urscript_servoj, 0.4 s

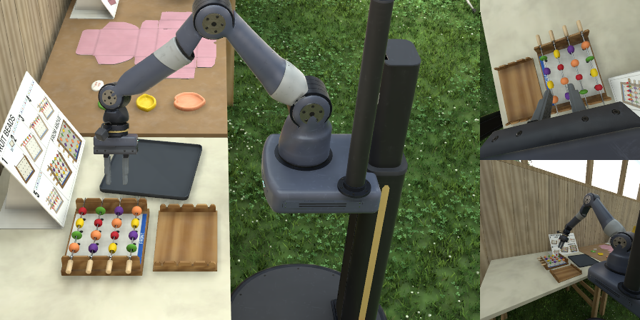R joints -4 49 77 31 56 -104, 572 127 180, 1 42 -91, 100 -1 0, 32. Torso joints 590. Base. Camera 316 1633 1376, -4 -80 -60, -100 3 2
servoj([-0.0641, 0.8623, 1.3372, 0.5342, 0.9770, -1.8121])
rq_move(180)
set_torso([0.590])
set_base([0.000, 0.000, 0.0000])

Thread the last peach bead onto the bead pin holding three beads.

servoj([-0.0572, 0.8551, 1.3429, 0.5287, 0.9845, -1.8145])
